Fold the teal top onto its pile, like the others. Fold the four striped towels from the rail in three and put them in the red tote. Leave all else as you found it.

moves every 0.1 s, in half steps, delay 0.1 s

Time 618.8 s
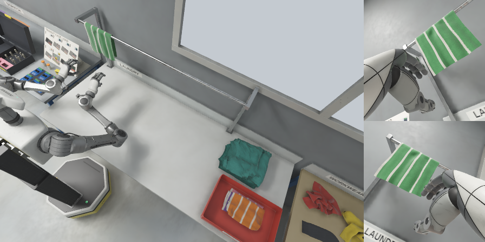C557 R380787517527544586520410539061t512512634i525589635m507590635r488590631e423821410 L332787544546544577483590459061t512488634i525411636m506411635r488410631e218799499

R503496521516502491500 L515500519515498494500r500501500
R505498529521504488500 L521500525521498493500
R509498532524504489500 L525500527525498491500
R508496534525504488500 L527502531526498490500e536520507
R508496534524504486500t500501500m500499500 L528502532528498489500t500499500
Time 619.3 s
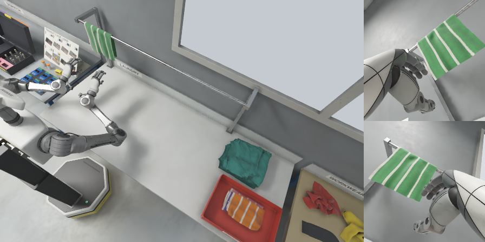C557 R381786523532529590514405526061t512512634i525589635m507590635r488590631e422821412 L336787549546530583489595472061t512488634i525411636m506411635r488410631e222803499

R509496536524504486500e497480527 L526502533529498490500
R509496536527504487500e497476532 L526502533527498491500
R510496533524502486500 L525500532526500490500
R513494532524502486500 L522498531526500490500
R516494528524502486500 L520498528525500491500
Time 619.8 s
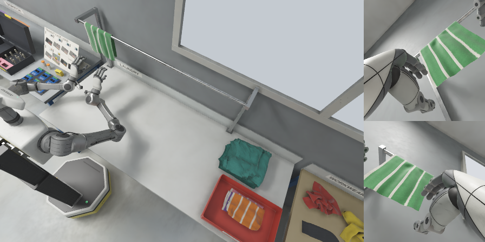C557 R384785533538503592502400503060t512513634i525589635m507589635r488590631e420816419 L343787559546503589499600497060t512487634i525411636m506411635r488410631e233807502

R517496525523500487500 L518498527525500491500
R519496526523500487500 L517498525526500492500
R519496526524500486500 L517496525527500491500
R517494525524500486500 L517494525527500491500
R517494525524500486500 L517494525526500492500
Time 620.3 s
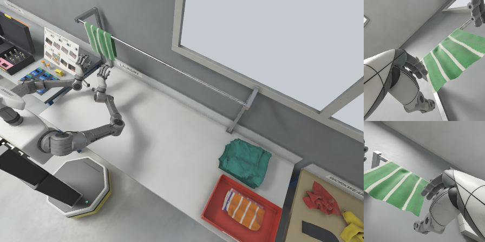C557 R388783541538478590488403480060t512513634i525589635m507589635r488590631e418810428 L348786567545478586508597521060t512487634i525411636m506411635r488410631e245807505

R516494523521500488500 L516492523523500492500
R516492523517500490500 L516490521521500493500
R516490521514500492500 L516488521516500496500
R516488521510500494500r500499500 L515488522510500497500t500499500i500501500m500501500r500501500
R515484522505500497500t500501500i500499500m500499500 L515484522t500495500i500503500m500502500
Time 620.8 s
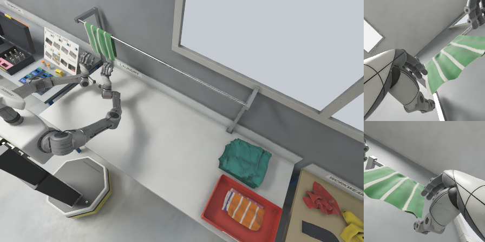C557 R392781548534457584478410463060t512513634i525589635m507589635r488590631e411804437 L352784574543457579515590541060t512487634i525411636m506411635r488410631e259805509

R516480523502500499500i500498500r500498500 L516478523502498499500t500499500i500501500
R515478522t500505500i500497500m500498500 L516476523502498499500t500496500i500502500m500502500r500501500
R514474520500500500500t500501500i500499500 L516474521t500501500i500501500m500501500r500502500
R513476515t500504500i500498500m500498500r500499500 L511476515500500500500
R510478510t500499500i500499500m500499500 L508478509r500501500
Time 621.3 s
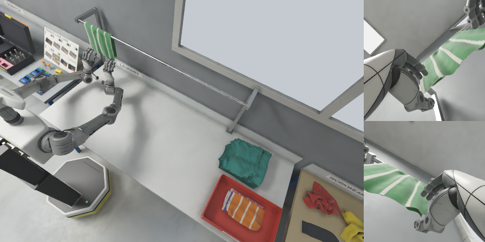C557 R396776555532454583476412460055t513516634i525587635m507587635r488588631e406798443 L356779581542454578516588544054t513484634i525413636m506413635r488412631e268802510

Ri500499500
R501494497i500501500m500501500 L502494499
hold
R501496495502500499500
hold
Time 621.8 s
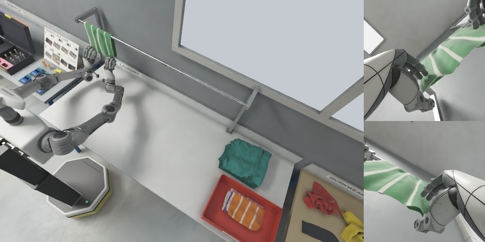C557 R397774557533454583476411460055t513515634i525587635m507587635r488587631e405796445 L357776583542454578516589544056t513485634i525413636m506413635r488413631e269800511

hold
hold
hold
L501496495
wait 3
R500492496r500497500 L501494497503500501500r500502500
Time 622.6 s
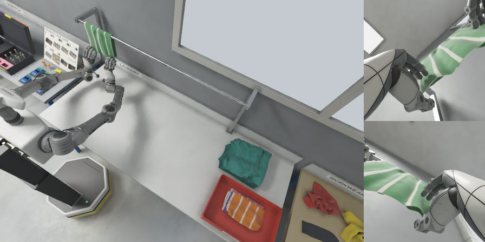C557 R397774557532453582476412459056t513515634i525587635m507587635r488587631e405796445 L357776582542454578516589544056t513485634i525413636m506413635r488413631e269800511

R500488496499502503500t500509499i500495499m500497499r500495500 L501488497t500491499i500505499m500503499r500505500
R500486496t500501500i500499500m500498500r500499500 L501486497t500499500i500502500m500502500r500501500
R502488496500500500500t501503500i500496500m500495500r500497500 L501486497t501497500i500504500m500505500r500503500
R502488496t500503500i500496500m500496500r500496500 L501488497t500497500i500504500m500504500r500504500
R502490496i500495500m500495500r500495500 L501490497i500505500m500505500r500505500
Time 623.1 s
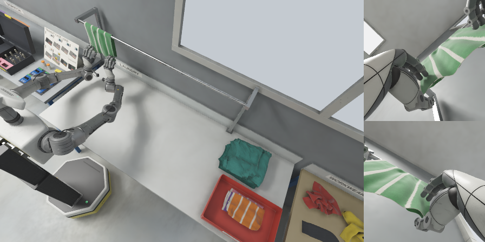C557 R398771557533454582476411460048t513519634i525584635m506583635r488583632e406796445 L357774583542453578516588545048t513481634i525417635m506417635r488416631e269799512

R501492497i500496500m500495500r500495500 L501492497t501496500i500505500m500505500r500505500
Rt500503500i500496500m500496500 Lt500499500i500501500m500501500
R500496496t500507499m500498499 Lt501488498i499506499m500503499
Rt501518496i499491498m500496498r500497500 Lt500500501i500501500m500501500r500501500
Rt500499500i500499500m500498500 Lt500499500i500503500m500504500r500503500
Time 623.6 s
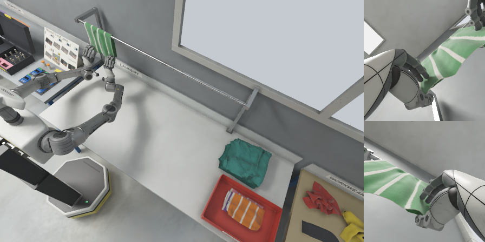C557 R398770557533454582476412460034t515527633i525577635m506577635r489577632e406795445 L357773583542453578516588545033t515472633i524424635m506422635r489422631e269799512

Rt499495501m500501501 Lt500494499i500503500m500502500r500505500
Rt500508498i500495499m500498500r500496500 Lt502475493i499513497m500507498r500505500
Rt503529491i499484496m500492498 Lt504464486i498520494m500510497r500504500
Rt504536486i498480494m500489497 Lt502476491i499514496r500504500
Rt502527488i498483495m500490497r500497500 Lt499495499i500505499m500504500r500505500
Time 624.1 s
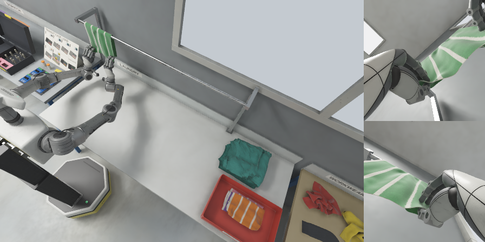C557 R398771557533454582476412460004t518547628i524564632m506571633r489572632e406795445 L357773583542453578516588545001t519451628i524436632m506432633r489429631e269799512

Rt500513495i499490497m500494499r500495500 Lt498502502i500503500m500500501r500505500
Rt499506499i499492498m500497500r500495500 Lt498505503i500503500r500504500
Rt498502500i500494498r500495500 Lt498507503i500502500m500500501r500504500
Rt498499501i500494499m500497500r500496500 Lt498504502
Rt498497502i500496499r500497500 Lt499502502m500501501r500502500
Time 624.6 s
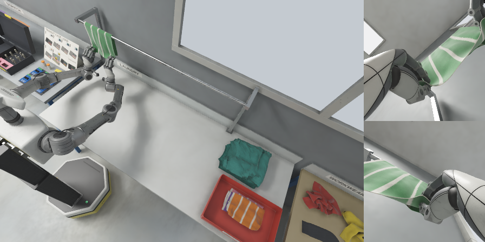C557 R398771557533454582476412460000t519550628i524564633m507567634r489566632e406795445 L357773583542453578516588545004t518456631i524438633m506433634r489435631e269799512

Rt498500501i499495499r500498500 Lt498508503i501496502m500499501r500498500
Rt500511496i498490497m500494499r500498500 Li501495502m500498501r500498500
Rt501518492i498487496m499493498 Lt500498500i500500501m500501500r500502500
Rt503526485i498482492m499490496r500498500 Lt500501501i500500501m500500501r500501500
Rt502525486i498483492r500498500 Lt500500501i500503500m500504500r500501500
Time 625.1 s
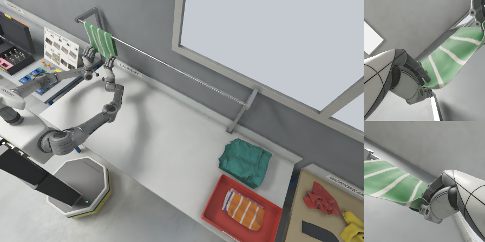C557 R398771557533454582476412460000t518548631i524561634m506564634r489562632e406795445 L357773583542453578516588545010t517460633i525435635m506433635r489436631e269799512

Rt502522489i498485494m500491497r500498500 Lt501491497i499506498m500503499r500503500
Rt502524487i498483493m500490496r500498500 Lt503476491i498514495m500507497
Rt503527485i498480492m500489496 Lt504465482i497519491m500510495r500504500
Rt503529484i497479491m500488495r500498500 Lt504468482i497519491m500509496
Rt503529484 Lt504469482i497520490
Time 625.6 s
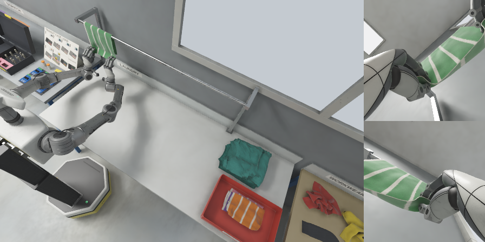C557 R398771557533454582476411460000t519549630i527558634m506564635r489559632e406795445 L357773583542453578516588545000t519451631i524438634m507440632r489440632e269799512

Rt503530483m500486494r500498500 Lt503471483i498522490
Rt503529483i494481491 Lt503472483
Rt503529483 Lt503473484i501524490m499506498
Rt503529484i495479490r500499500 Lt503473484
Rt503528484i499477489 Lt503473484r500501500
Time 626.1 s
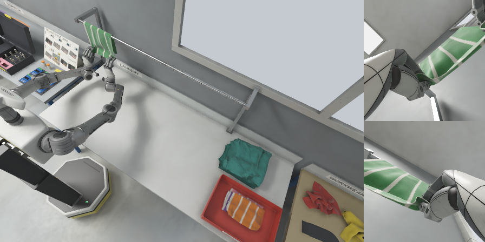C557 R398771557533454582476411460000t519551630i521561635m507560634r489557632e406795445 L357773583543453577516588545000t519447629i522436635m505442632r489441631e269799512

Rt503528484m499489495 Lt503475485i495525489m500507497r500502500
Rt503528483i494477489m499487494r500499500 Lt502475485m500508496
Rt503528483 Lt502475485r500502500
Rt503528483r500499500 Lt502476485m501509496
Rt503528483 Lt502476485
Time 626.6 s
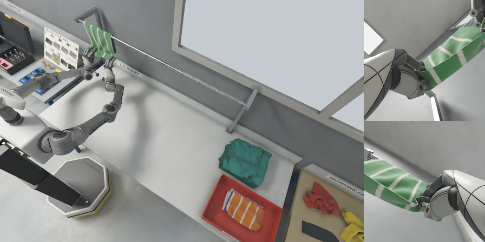C557 R398771557533454582476412460000t519552630i526560635m507561635r489556632e406795445 L357773583542453578516588545000t520443628i532440635m505441633r489443632e269799512

Rt503528483 Lt502476485
Rt503529483 Lt502476485
Rt503529483 Lt502476485r500501500
Rt503529483i495476489 Lt502476485
Rt503529483r500499500 Lt502476485
Rt503529482i495475488 Lt502476485
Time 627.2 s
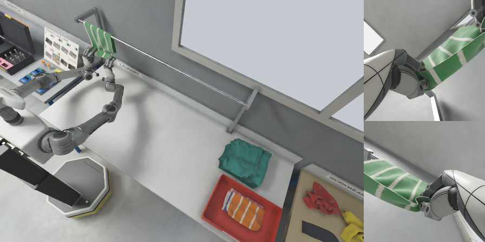C557 R398771557533454582476412460000t519553630i526561636m507561635r489555632e406795445 L357773583542453578516588545000t520443628i532440635m507441634r489444632e269799512

Rt503529482m498486493 Lt502476485i489522490 B495500500
Rt503529482 Lt502476485 B484500499
Rt503529482 Lt502476485m499510496 B470501497
Rt503529482m500488494 Lt502476485i491523489 B457501496
Rt503529482 Lt502476485i491524489 B447501496
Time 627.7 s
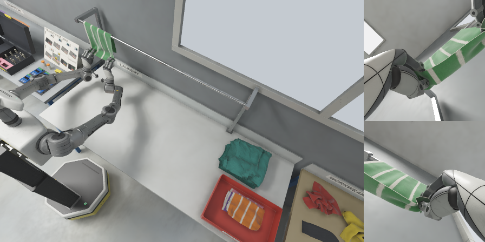C557 R396771553533454582476411460000t519553630i525561636m506559635r489554632e404795439 L355774578543454578516588544000t520443629i529439636m506441634r489444632e265799507

Rt503529482 Lt502476485 B441501496
Rt503529482 Lt502476485m500509495 B439501495
Rt503529482 L503500501t502475485i492525488r500501500 B442501495
Rt503529482 Lt502475484 B448501495
Rt503529482 Lt502475484m500510495 B457501496
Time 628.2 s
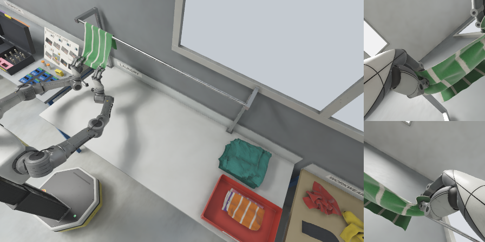C557 R382770524535454582475412460000t519553630i525561636m506559635r489554632e388795412 L342773550544453577517588544000t520442629i528438636m506442634r489445632e252799482

Rt503529482 Lt502475484i492526488 B470501498
Rt503529482 Lt502475484 B485500499
Rt503529482 Lt502475484
Rt503529482 Lt502475484
Rt503529482 Lt503475484
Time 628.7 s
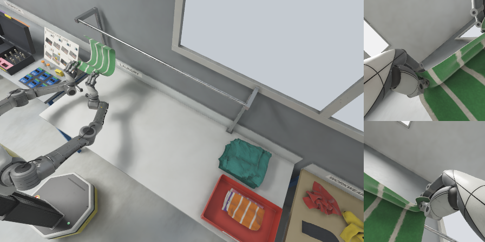C557 R376770512535454581475411461000t519553630i525561636m506559635r489554632e381795400 L336773539544453576517588544000t520442629i528438636m506442634r489445632e247799470

Rt503529482 Lt503475484
Rt503529482 Lt503475484
Rt503529482 Lt503475484
Rt503529482 Lt503475484
Rt503529482 Lt503475484
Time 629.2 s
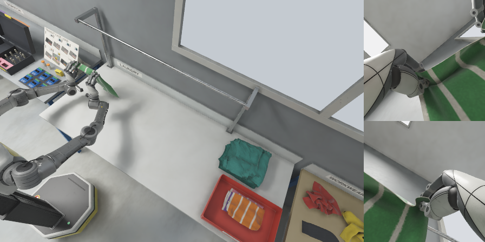C557 R376770512535454581475412461000t519553630i525561636m506559635r489554632e382795399 L336773539544453576517588544000t520442629i528438636m506442634r489445632e246799471

Rt503529482 Lt503475484
Rt503529482 Lt503475484
Rt503529482 Lt503475484
R499494491t503529482 L498492492t503475484
R493482481495500503500t503529482 L491480482495500503500t503475484
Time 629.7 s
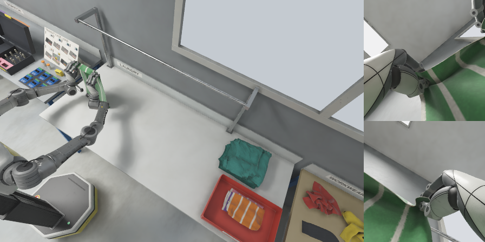C557 R376770512535454581475412461000t519553630i525561636m506559635r489554632e382795400 L337773539545453576517588544000t520442629i528438636m506442634r489445632e246799471

R486468469491500505500t503529482 L485464467490502504500t503475484
R481458458490498506500t503529482 L477452455489502505500t503475484
R478454452490498506500t503529482 L474448450489504505500t503475484
R478452452490498506500t503529482 L474446450487504506500t503475484
R478454452488498507500t503529482 L474444450487504506500t503475484
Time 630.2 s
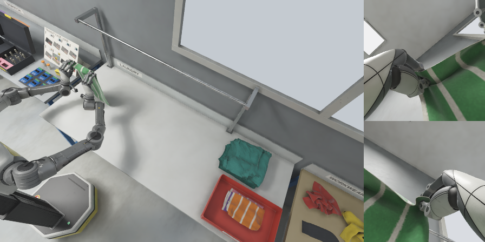C557 R373763505537462585480408468000t519553630i525561636m506559635r489554632e393797391 L332765531547462580514592536000t520442629i528438636m506442634r489445632e232798471

R477452451488500507500t503529482 L473446448487502506500t503475484
R476454449488500507500t503529482 L472448447487502506500t503475484i492527487
R476456449488498507500t503529482 L475454447485504507500t502475484
R477464451486498508500t503529482 L476458449487504506500t502475484
R479466450486500508500t503529482e507512484 L476464449487502506500t502475484e466488495
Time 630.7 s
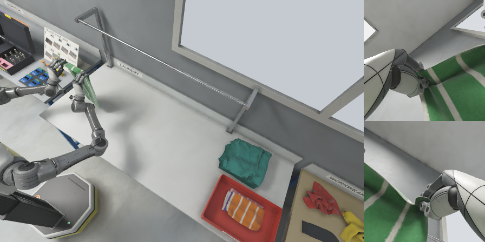C557 R366752493539476589487403480000t519553630i525561636m506559635r489554632e400800383 L325752519551477583509597522000t520442629i528437636m506442634r489445632e216795469

R479470450486500508500t503529482e503512489 L476468449485502507500t502475484e467486496
R477468446486500508500t503529482e499514491 L477470446484502508500t502475484e471490494
R477470444485500509500t503529482e494516494 L477470444484502508500t502475484e475490494
R477470444486500511500t503529482e490512499 L477470444485502507500t502475484e479486496
R478472445486502511500t503529482e489510505 L478472445485502507500t502476484
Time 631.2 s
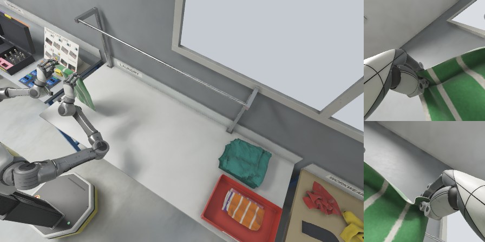C557 R360745480539493592495400494000t519553630i525561636m506559635r489554632e401804379 L319745506554493584503600507000t520442629i528437636m506442634r489445632e207792468

R481478450485502509500t503529482e488506507 L481476450485502507500t502476484
R486482457486502508500t503529482e489504509 L486480457485500507500t502476484
R490486464488502507500t503529482e491502508 L491484466487500506500t502476484
R494490471491500505500t503529482 L495490473490500504500t502476484
R499492479493500504500t503529482 L499494479493500504500t502476484
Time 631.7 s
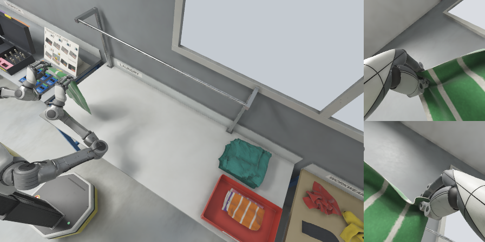C557 R355740469540508591504400507000t519553630i525561636m506559635r489554632e398806381 L314740494555508583497600493000t520441629i528437637m506442634r489445632e204788468

R501496486496502505500t503529482 L502496485495500503500t502476484
R503498489498502504500t503529482 L504496488497500502500t502476484
R504498491497500502500t503529482 L504498491497500502500t502476484
R503498493498500501500t503529482 Lt502476484
Rt503529482 Lt502476485
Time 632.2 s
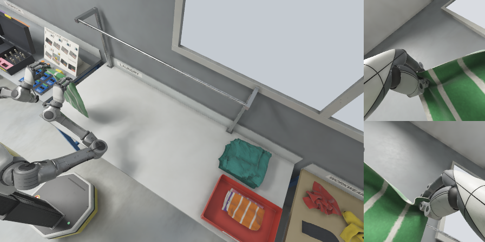C557 R355740466540514591507401512000t519553630i525561636m506559635r489554632e397806381 L314740491555513582494599488000t520441629i528437637m506442634r489445632e205787469

Rt503529482 Lt502476485
R501498497t503529482 Lt502476484
Rt503529482 Lt502476484
Rt503529482 Lt502476484
R502498496t503529482 Lt502476485
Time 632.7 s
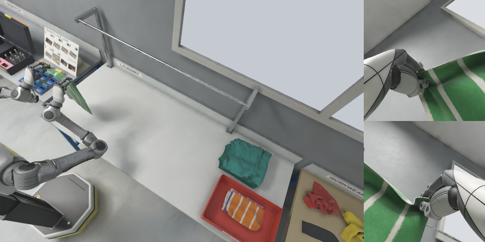C557 R355740466540514591507401512000t519553630i525561636m506559635r489554632e397806381 L314740491555514582494599488000t520441629i528437637m506442634r489445632e205787469

R512498500498500501500t503529482 L510498501498500501500t502476485
R524500509497500502500t503529482 L521500508497502502500t502476484
R540502520497500502500t503529482e523492484 L539502518t502476484
R551504530t503529482e528488481 L551502530498502501500t502476484
R564506540498500501500t503529482e530488480 L563504541497504502500t502476484
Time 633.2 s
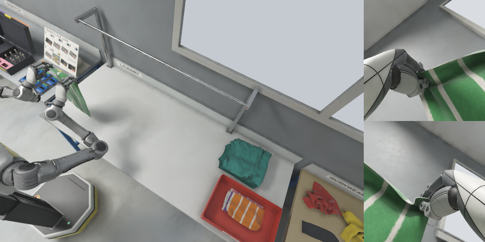C557 R360740468539516591508401513000t519553630i525561636m506559635r489554632e400805379 L319740493556515582493599486000t520441629i528437637m506442634r489445632e209787470

R571506548497500502500t503529482e528488481 L570506549t502476485e553500514
R577504554t503529482e526484482 L574506553498504501500t502476485e560500515
R577506556498500501500t503529482e522484486 L577506556497504502500t502476484e564500513
R578508558497500502500t503529482e516484492 L576508559497504502500t502476484e563498511
R575508557t503529482e512482497 L573506558498504501500t502476484e563496511
